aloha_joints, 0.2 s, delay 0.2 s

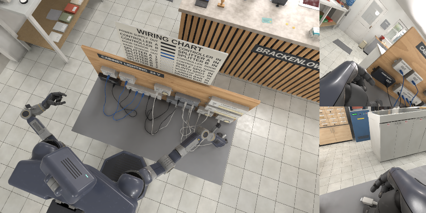R joints 39 43 -11 44 -39 -58 121, 546 -661 29, 54 -35 -77, -55 -83 0, 18, tips 15 24 124, 15 70 125, 6 44 74, -10 40 66, -22 39 60. L joints 85 28 -22 73 95 -97 2, 398 440 181, 34 -93 -15, -94 -35 0, 19, tips 15 -23 124, 15 -71 125, 6 -43 74, -10 -40 66, -21 -39 60. Torso joints 668. Base. Camera 181 -307 1402, 30 10 -95, 33 -94 0
[1.483, 0.485, -0.391, 1.266, 1.653, -1.688, 0.043, 0.20, 0.015, -0.023, 0.124, 0.015, -0.071, 0.125, 0.006, -0.043, 0.074, -0.010, -0.040, 0.066, -0.021, -0.039, 0.060, 0.675, 0.758, -0.184, 0.764, -0.687, -1.016, 2.118, 0.19, 0.015, 0.024, 0.124, 0.015, 0.070, 0.125, 0.006, 0.044, 0.074, -0.010, 0.040, 0.066, -0.022, 0.039, 0.060, 0.668, 0.000, 0.000, 0.000]

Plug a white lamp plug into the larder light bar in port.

[1.483, 0.485, -0.391, 1.266, 1.652, -1.688, 0.043, 0.19, 0.015, -0.023, 0.124, 0.015, -0.071, 0.125, 0.006, -0.043, 0.073, -0.010, -0.040, 0.066, -0.022, -0.039, 0.060, 0.674, 0.759, -0.190, 0.708, -0.708, -0.975, 2.159, 0.01, 0.015, 0.033, 0.123, 0.016, 0.061, 0.124, 0.006, 0.044, 0.073, -0.010, 0.040, 0.064, -0.021, 0.040, 0.059, 0.668, 0.000, 0.000, 0.000]
